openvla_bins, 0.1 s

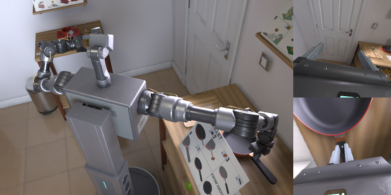R 584 311 1363, 7 70 71, 92 -33 23, 15. L -344 -361 1675, 93 -19 31, 35 73 -59, 110. Base. Camera 2162, -7 -70 -71

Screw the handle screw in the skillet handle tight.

128 128 128 128 128 128 35 128 128 128 128 128 128 255 128 128 128
